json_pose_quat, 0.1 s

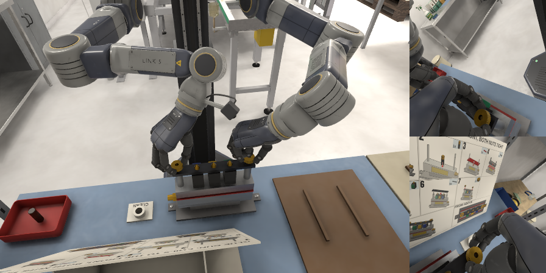R 532 -86 1034, 0 0 -100, 50 -87 0, 19, tips 15 29 124, 24 62 125, 6 64 125, -10 43 56, -22 42 51. L 534 85 1034, 0 -1 -100, 54 84 -1, 19, tips 17 -29 124, 24 -64 125, 6 -62 125, -10 -42 56, -22 -41 51. Base. Camera 920 -44 1483, -72 5 -69, 11 99 -4
{"right": {"position": [0.532, -0.086, 1.034], "rotation": [0.001, 0.967, 0.256, 0.000], "gripper": 0.019, "thumb": [0.015, 0.029, 0.124], "index": [0.024, 0.062, 0.125], "middle": [0.006, 0.064, 0.125], "ring": [-0.010, 0.043, 0.056], "little": [-0.022, 0.042, 0.051]}, "left": {"position": [0.534, 0.085, 1.034], "rotation": [0.002, 0.282, 0.959, -0.006], "gripper": 0.019, "thumb": [0.017, -0.029, 0.124], "index": [0.024, -0.064, 0.125], "middle": [0.006, -0.062, 0.125], "ring": [-0.010, -0.042, 0.056], "little": [-0.022, -0.041, 0.051]}, "base": [0.000, 0.000, 0.000]}

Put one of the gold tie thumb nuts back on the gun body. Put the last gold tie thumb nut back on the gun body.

{"right": {"position": [0.533, -0.087, 1.034], "rotation": [0.000, 0.963, 0.269, -0.001], "gripper": 0.022, "thumb": [0.016, 0.027, 0.124], "index": [0.023, 0.064, 0.125], "middle": [0.007, 0.066, 0.125], "ring": [-0.011, 0.043, 0.056]}, "left": {"position": [0.533, 0.085, 1.034], "rotation": [0.000, 0.266, 0.964, -0.002], "gripper": 0.022, "thumb": [0.016, -0.027, 0.124], "index": [0.024, -0.066, 0.125], "middle": [0.006, -0.064, 0.125], "ring": [-0.010, -0.043, 0.056], "little": [-0.021, -0.041, 0.051]}}
